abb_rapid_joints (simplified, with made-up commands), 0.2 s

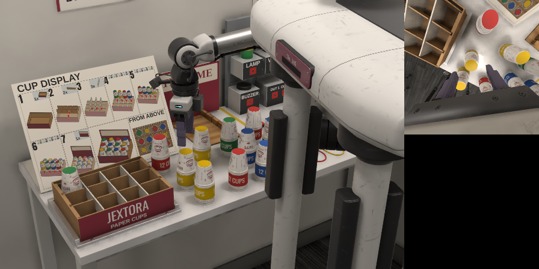R joints 24 106 -88 121 -75 83 34, 564 255 158, 0 1 -100, 88 -47 -1, 64. Torso joints 631. Base. Camera -751 534 869, 86 -21 -47, -25 -97 -1
MoveAbsJ [23.9,105.7,-87.7,120.6,-75.1,83.3,34.3], v10, fine, tool0;
g_MoveTo 64.4;
Set_torso [631.3];
Set_base [0.0,0.0,0.0];

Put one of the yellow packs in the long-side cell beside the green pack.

MoveAbsJ [23.7,105.3,-88.6,120.8,-75.9,82.8,34.5], v30, fine, tool0;
Set_base [0.1,0.0,0.0];
